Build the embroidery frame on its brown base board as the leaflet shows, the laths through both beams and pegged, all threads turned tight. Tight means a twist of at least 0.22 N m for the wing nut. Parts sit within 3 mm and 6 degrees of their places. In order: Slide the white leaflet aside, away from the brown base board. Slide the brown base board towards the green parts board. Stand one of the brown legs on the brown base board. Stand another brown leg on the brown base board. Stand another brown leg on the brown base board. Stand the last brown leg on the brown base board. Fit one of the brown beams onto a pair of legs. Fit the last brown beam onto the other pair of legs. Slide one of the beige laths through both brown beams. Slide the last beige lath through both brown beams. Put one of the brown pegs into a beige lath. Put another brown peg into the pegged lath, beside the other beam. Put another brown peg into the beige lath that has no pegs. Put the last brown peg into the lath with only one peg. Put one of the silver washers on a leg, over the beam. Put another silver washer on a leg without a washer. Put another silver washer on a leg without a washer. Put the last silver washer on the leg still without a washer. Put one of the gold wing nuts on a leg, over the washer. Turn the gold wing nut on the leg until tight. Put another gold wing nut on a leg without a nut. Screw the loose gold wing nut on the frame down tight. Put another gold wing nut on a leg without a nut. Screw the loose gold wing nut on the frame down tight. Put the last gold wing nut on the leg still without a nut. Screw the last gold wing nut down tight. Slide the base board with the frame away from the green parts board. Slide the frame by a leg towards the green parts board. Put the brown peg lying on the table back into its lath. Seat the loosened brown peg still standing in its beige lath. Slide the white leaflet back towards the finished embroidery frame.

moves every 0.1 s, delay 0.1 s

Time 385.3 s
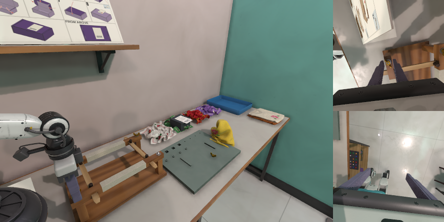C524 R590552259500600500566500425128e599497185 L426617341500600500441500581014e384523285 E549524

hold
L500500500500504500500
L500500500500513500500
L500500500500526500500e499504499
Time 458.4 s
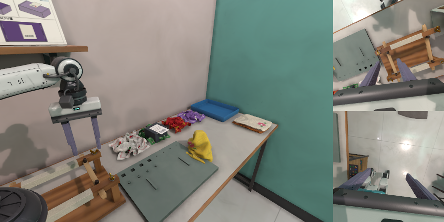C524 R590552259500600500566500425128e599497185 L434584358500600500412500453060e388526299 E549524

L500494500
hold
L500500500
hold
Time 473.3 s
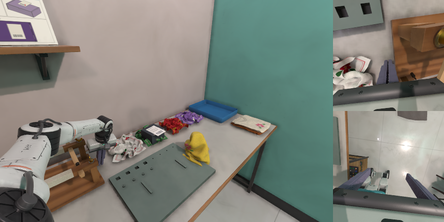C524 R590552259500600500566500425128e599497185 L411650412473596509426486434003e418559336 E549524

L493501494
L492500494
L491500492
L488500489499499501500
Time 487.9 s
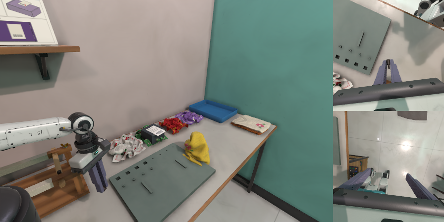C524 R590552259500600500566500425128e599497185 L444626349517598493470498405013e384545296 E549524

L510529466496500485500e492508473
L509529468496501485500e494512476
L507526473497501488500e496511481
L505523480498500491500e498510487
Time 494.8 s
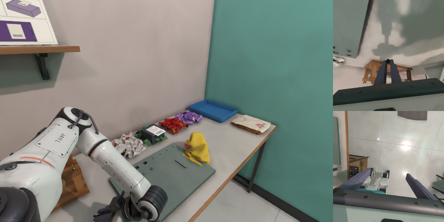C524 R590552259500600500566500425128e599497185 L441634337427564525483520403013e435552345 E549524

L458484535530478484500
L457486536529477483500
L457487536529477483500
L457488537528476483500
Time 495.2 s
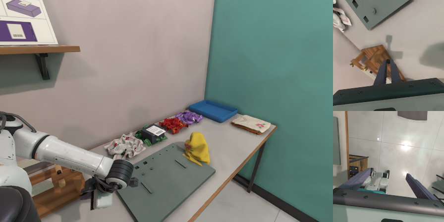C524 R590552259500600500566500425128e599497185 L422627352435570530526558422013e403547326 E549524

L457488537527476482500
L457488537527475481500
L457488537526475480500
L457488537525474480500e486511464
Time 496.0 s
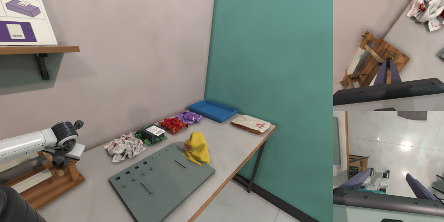C524 R590552259500600500566500425128e599497186 L386617383453579540588543520013e383553291 E549524

L456493538520474481500e504518504
L465490533518477482500e505514508
L476489523513483487500e505510509
L485493514508490492500
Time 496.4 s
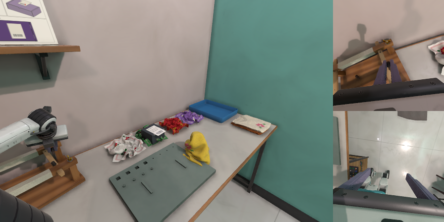C524 R590552259500600500566500425128e599497185 L368613397460580545580507560013e385560292 E549524

L493498508504495497500
hold
hold
L500499500
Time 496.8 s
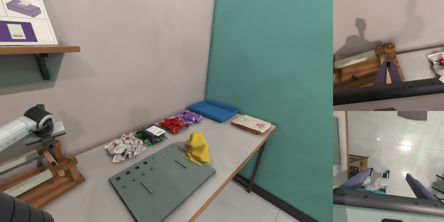C524 R590552259500600500566500425128e599497185 L366612400460579546576500565013e386562294 E549524

L500498500
L501492499
L503484498
L505478495
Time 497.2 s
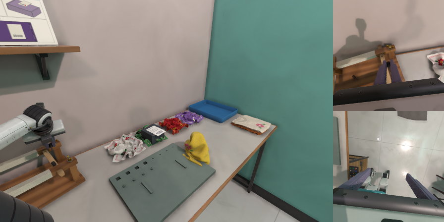C524 R590552259500600500566500425128e599497185 L366609399460579546576500565013e385561293 E549524

L508475492499500499500
L514476487498500498500e499499498
L522478481496499497500
L528482477496499497500
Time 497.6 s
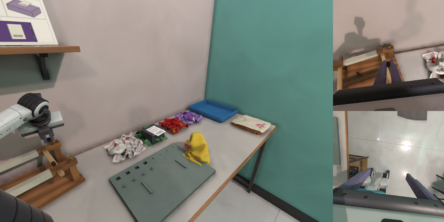C524 R590552259500600500566500425128e599497185 L373597393462582544576500565013e384559292 E549524

L532485474495499496500
L533486473495499495500e500501499
L533487473494499495500
L533487473494499496500e498490500
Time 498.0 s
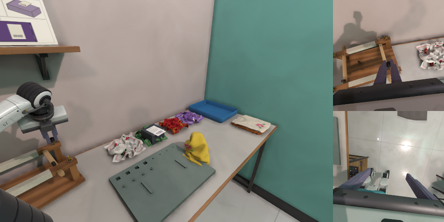C524 R590552259500600500566500425128e599497185 L385591383466586539575499566013e384559290 E549524

L531487474495499496500e497482499
L524491480496499497500e497480498
L516495488497499497500e498483499
L508498494498500498500e499490500
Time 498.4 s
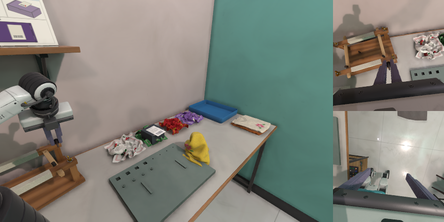C524 R590553259500600500566500425128e599498186 L397587373470589533574500567013e383553290 E549524

hold
hold
hold
L503502499499503501500
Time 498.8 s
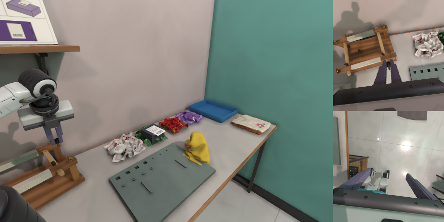C524 R590552259500600500566500425128e599497185 L398585372471590532574500567013e383550289 E549524

L507505496497507502500e499492497
L512508491494513503500e498486495
L517512487492518504500
L521514484491522505500
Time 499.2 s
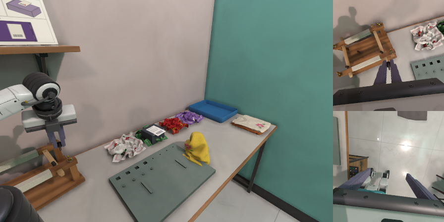C524 R590552259500600500566500425128e599497185 L403589369472591530585509552013e382546288 E549524

L524515483489525506500
L525517482489527506500
L525517482489527505500e500498502
L524516482489526504500e501499504
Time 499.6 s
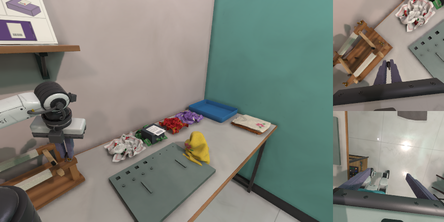C524 R590552259500600500566500425128e599497185 L414596361475593526597523512013e382544288 E549524

L524516482489526504500e501497505
L524517482490527504500e501496504
L524517483490527504500e501497507
L523517483490527503500e502499508
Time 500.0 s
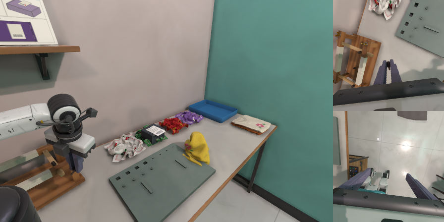C524 R590552259500600500566500425128e599497185 L423603354478595521592528473013e382543289 E549524

L522518483491527503500
L521519483491527503500
L521520484491528502500
L520522484491528502500e504499511
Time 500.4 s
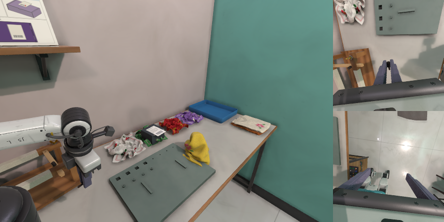C524 R590553259500600500566500425128e599498185 L433612347480597517571526434013e383542293 E549524

L518522484491527502500e505500513
L517522485492527501500e505498512
L516524485492528500500e506499512
L516525485492528500500
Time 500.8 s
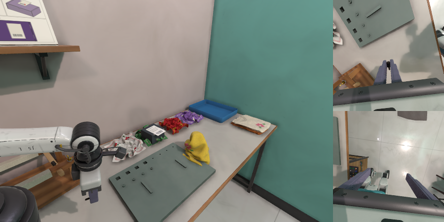C524 R590552259500600500566500425128e599497185 L442623339484598511530515406013e386541300 E549524

L515525486493528500500
L514526486493528500500
L513526487493527500500
L511525489494523499500
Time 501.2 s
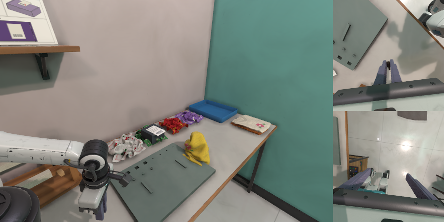C524 R590552259500600500566500425128e599497185 L448633333487599507493506400013e389540306 E549524

L509524491496518499500
L505524494498511499500
L502524497499505500500
L501521499499502500500
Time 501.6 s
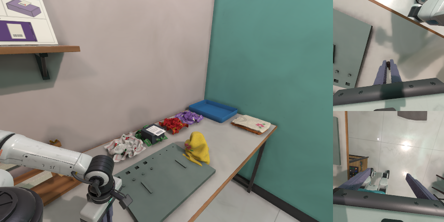C524 R590552259500600500566500425128e599497185 L451644330489599504470500405013e393540314 E549524

L500516500
L500509501
hold
hold
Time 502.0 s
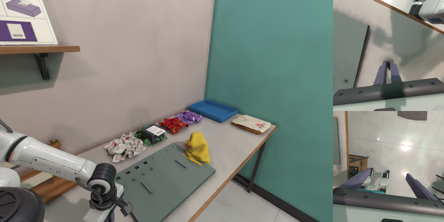C524 R590552259500600500566500425128e599497185 L451650330489599503469500405013e396541318 E549524

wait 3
L500502500
L500505500
L500506500
L500505500
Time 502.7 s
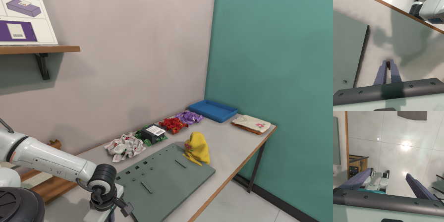C524 R590552259500600500566500425128e599497185 L451651330489599503469500405013e397542319 E549524

hold
L500501500
hold
hold
L500500500500500500515
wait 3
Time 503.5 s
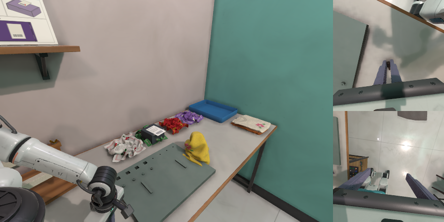C524 R590552259500600500566500425128e599497185 L451652330489599503469500405013e398542320 E549524

hold
hold
hold
hold
L500491500e494501493
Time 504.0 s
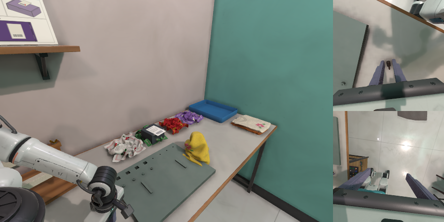C524 R590552259500600500566500425128e599497185 L451652330489599503469500405028e398542320 E549524

L499482501500500500516
L494478506502501502500
L488479512504503504500
L478483522506505508500
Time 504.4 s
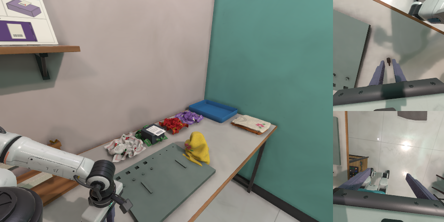C524 R590552259500600500566500425128e599497185 L449645332487599506468501405028e393541314 E549524

L468486532508506511500
L464488536509507513500e496497494
L465488536509508514500e497500496
L466488535509508514500
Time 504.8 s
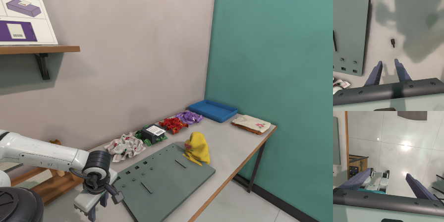C524 R590552259500600500566500425128e599497185 L435639345472594519458506410044e391539311 E549524

L467489534509507514500
L468491533508507515500
L470492531508507515500
L472492529508507515500
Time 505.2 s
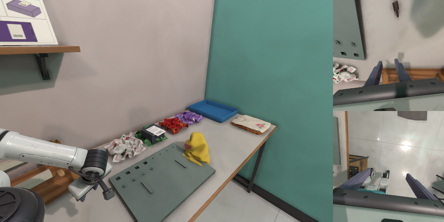C524 R590552259500600500566500425128e599497185 L421634360456583534446506416044e393538312 E549524

L474493528507506515500
L475496527507505514500e506504510
L476499526506505513500e506507509
L478504521504503509500
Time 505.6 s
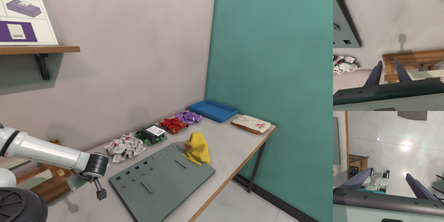C524 R590552259500600500566500425128e599497185 L410632371444569546439503421044e395538316 E549524

L482509516502502504500
L486511512
L489511509500500500500
L494506505
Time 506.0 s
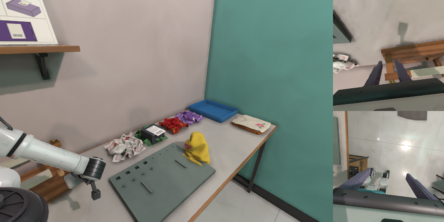C524 R590552259500600500566500425128e599497185 L401636380440562550436500423044e397540319 E549524

hold
hold
hold
L496505503
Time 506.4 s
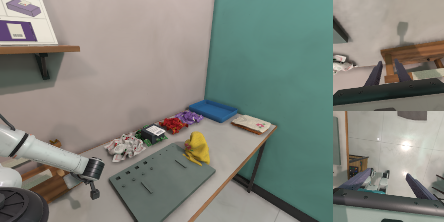C524 R590552259500600500566500425128e599497185 L400636380440562550436500423044e397540319 E549524

L492509507
L490511508
L490511508
L490511509
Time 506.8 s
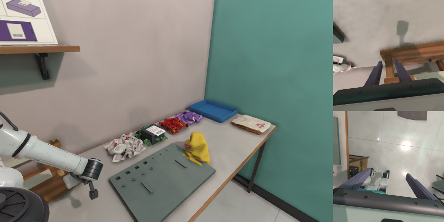C524 R590552259500600500566500425128e599497185 L397640383440562550436500423044e398540320 E549524

L490510508
L493507506
L496504504500500500500
L498502501
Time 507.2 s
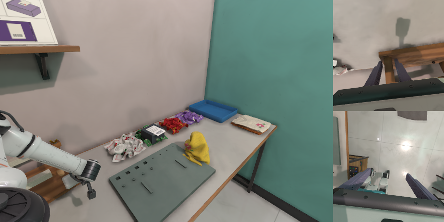C524 R590552259500600500566500425128e599497185 L393644387440562550436500423044e400542323 E549524

hold
hold
L500500500500500500460
L500500500500500500460
L500500500500500500460
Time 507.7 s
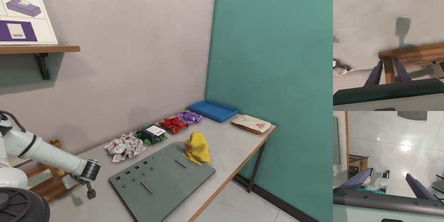C524 R590552259500600500566500425128e599497185 L393644387440562550436500423044e400542323 E549524

hold
L500500500500500500490
L500500500500500500490
L500500500500500500490
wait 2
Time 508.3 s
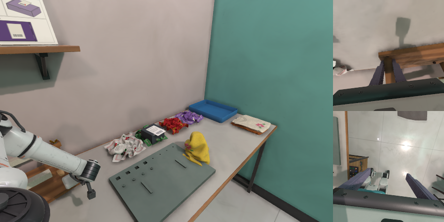C524 R590552259500600500566500425128e599497185 L393644387440562550436500423027e400542323 E549524

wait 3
L501500499
L502500498
L502500497
L503500496500501500500
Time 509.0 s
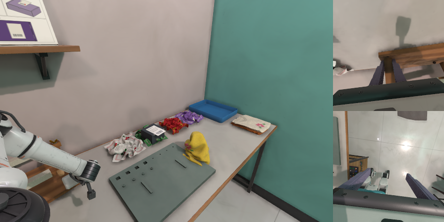C524 R590552259500600500566500425128e599497185 L393644386440562550436500423027e400542323 E549524

L504500495
L504500495
L504500495
L505500495
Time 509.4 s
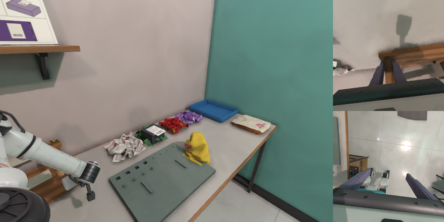C524 R590552259500600500566500425128e599497185 L393644386440561551435500424027e400542323 E549524

L505500494499500499500
L505500494
L505500494500500500500
L505500495500500500500
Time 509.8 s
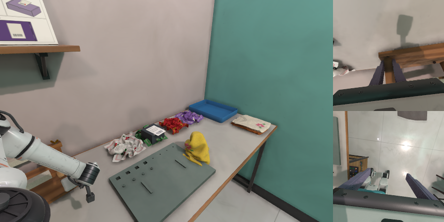C524 R590552259500600500566500425128e599497185 L394644384441561552434500425027e400542322 E549524

L505500495499500499500
L506500494
L506500494499500499500
L506501495
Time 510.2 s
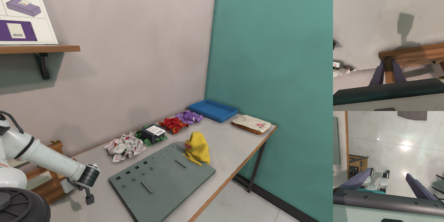C524 R590552259500600500566500425128e599497185 L395644383441561553433500426027e400541322 E549524

L506500495499500499500
L506500494
L506501494499500499500
L506501494
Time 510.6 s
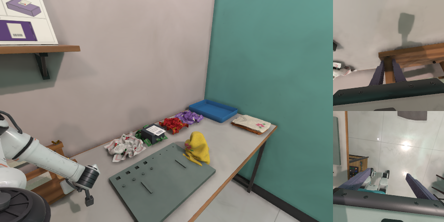C524 R590552259500600500566500425128e599497185 L396644382442561554432500427027e400541322 E549524

L506500494
L506500494499500499500
L506501494
L506501494
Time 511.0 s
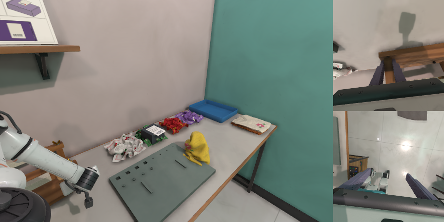C524 R590552259500600500566500425128e599497185 L397644381443561555431500428027e399541322 E549524

L506501494
L506501494499499499500
L506501494499500499500
L506501494
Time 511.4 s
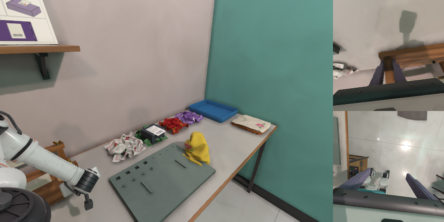C524 R590552259500600500566500425128e599497185 L397644380443561556430500428027e399541322 E549524

L506501494
L507501494
L507501494498500499500
L507501494
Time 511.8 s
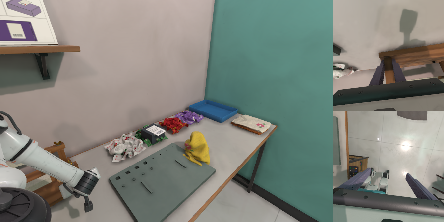C524 R590552259500600500566500425128e599497185 L398644379444561556429500429027e399541322 E549524

L506501494
L507501493
L507501493
L507501493498499499500
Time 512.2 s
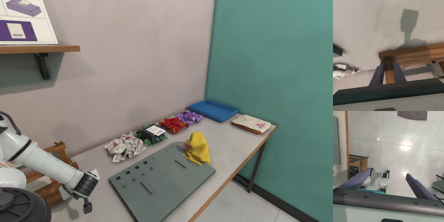C524 R590552259500600500566500425128e599497185 L399644378444561557429500430027e399541321 E549524

L506501494
L506501494498500499500
L507501493
L507501493
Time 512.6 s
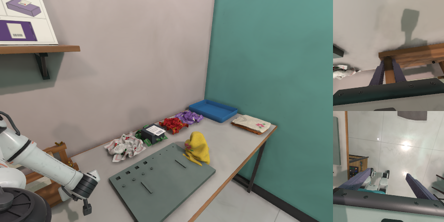C524 R590552259500600500566500425128e599497185 L399644377445561557428500431027e399540321 E549524

L507501493
L506501493498499499500
L506501493
L506501493499499499500
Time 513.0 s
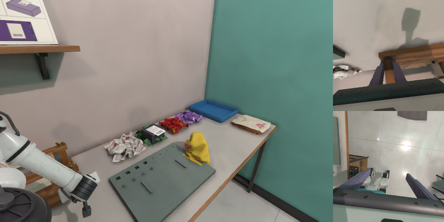C524 R590552259500600500566500425128e599497185 L400644376446561558427500432027e399540321 E549524

L506501493499499499500
L506501493498499499500
L506501493498499498500e504498503
L506501493e506495506
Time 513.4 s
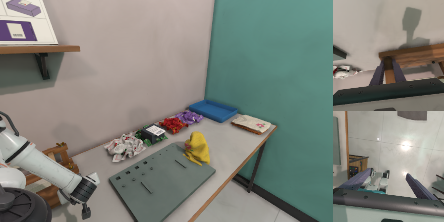C524 R590552259500600500566500425128e599497185 L401644374447561559426500433027e400539321 E549524

L506501493499499499500e507496507
L506501493e506497506
Le504498504
hold
